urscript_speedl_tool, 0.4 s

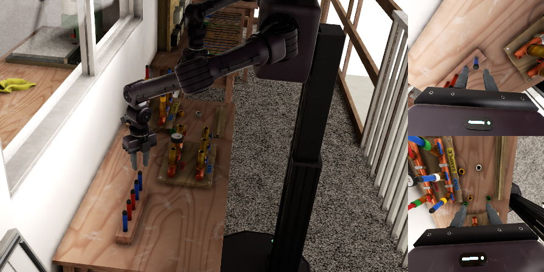R 8 841 1920, 0 100 0, 100 0 -10, 46. L -169 948 1367, 0 100 0, 80 0 60, 34. Base. Camera 1097, 3 51 86, 100 -6 0

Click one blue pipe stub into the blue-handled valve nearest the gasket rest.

speedl(in_tool([0.000, 0.000, 0.000, 0.00, 0.00, 0.00]), a=5) # right
rq_move(148) # right
speedl(in_tool([0.001, 0.000, 0.090, 0.00, 0.00, 0.00]), a=5) # left
rq_move(176) # left
set_base([0.000, 0.000, 0.000])
